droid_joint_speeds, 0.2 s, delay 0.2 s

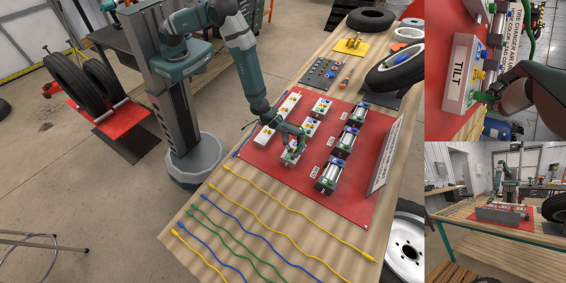R joints 4 60 96 -41 -60, 750 -70 925, 56 -56 -61, 76 64 11, 0, tips 8 37 123, 24 54 126, 6 46 125. Torso joints 738. Base. Camera 811 -579 1570, -45 44 -78, 77 63 -8

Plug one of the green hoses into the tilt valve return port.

[0.00, 0.01, -0.02, 0.01, 0.00, 0.81, -0.004, -0.090, 0.019, 0.007, 0.063, 0.010, -0.007, 0.081, 0.013, 0.000, 0.000, 0.000, 0.00]
